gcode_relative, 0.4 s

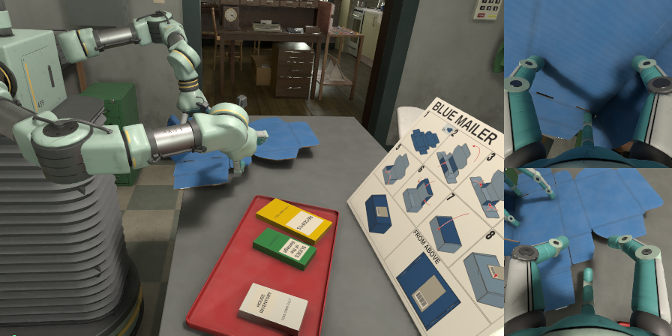R 647 -184 922, 21 80 -56, 77 -48 -41, 66, tips 0 -41 147, 36 21 147, -35 20 147. L 515 54 858, 14 0 -99, -50 -86 -7, 138, tips 0 76 146, 66 -39 146, -67 -39 146. Base. Camera 582 -1014 1308, 9 88 -47, 100 -8 4

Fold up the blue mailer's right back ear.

T1 G91 G1 X3.8 Y49.2 Z-13.5 A0.1 B0.0 C-0.9 S66.2
T2 G91 G1 X0.4 Y0.0 Z-0.2 A-0.1 B-2.1 C0.1 S135.6
T2 M100 (index) 0.8 1.5 -0.5
T2 M100 (middle) 1.0 1.3 -0.3
